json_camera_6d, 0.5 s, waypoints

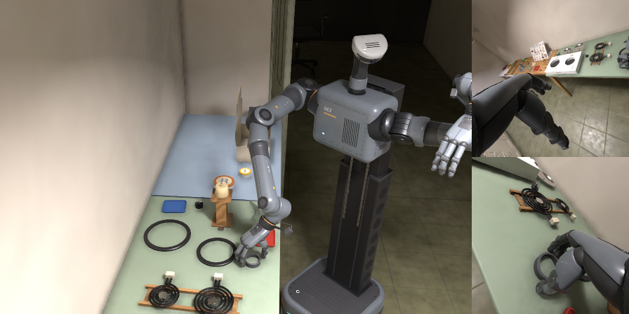R 63 374 1748, 0 85 52, -92 20 -33, 70, tips 17 4 124, 27 90 125, 6 90 125, -13 41 66. L 599 10 1332, 0 85 52, 73 -36 58, 96, tips 17 13 122, 29 -106 123, 6 -107 125, -18 -107 121. Camera 1250, 0 -85 -52
{"right": {"position": [0.063, 0.374, 1.748], "rotation": [0.386, 0.479, -0.788, -0.923, 0.200, -0.330], "gripper": 0.070, "thumb": [0.017, 0.004, 0.124], "index": [0.027, 0.090, 0.125], "middle": [0.006, 0.090, 0.125], "ring": [-0.013, 0.041, 0.066]}, "left": {"position": [0.599, 0.010, 1.332], "rotation": [-0.682, -0.379, 0.625, 0.731, -0.356, 0.582], "gripper": 0.096, "thumb": [0.017, 0.013, 0.122], "index": [0.029, -0.106, 0.123], "middle": [0.006, -0.107, 0.125], "ring": [-0.018, -0.107, 0.121]}}

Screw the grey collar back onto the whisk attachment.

{"right": {"position": [0.063, 0.374, 1.749], "rotation": [0.386, 0.480, -0.788, -0.923, 0.199, -0.330], "gripper": 0.059, "thumb": [0.017, 0.008, 0.124], "index": [0.027, 0.083, 0.125], "middle": [0.006, 0.081, 0.125], "ring": [-0.013, 0.041, 0.065]}, "left": {"position": [0.599, 0.010, 1.332], "rotation": [-0.682, -0.380, 0.625, 0.731, -0.356, 0.582], "gripper": 0.096, "thumb": [0.017, 0.013, 0.122], "index": [0.029, -0.106, 0.123], "middle": [0.006, -0.107, 0.125], "ring": [-0.018, -0.107, 0.121]}}
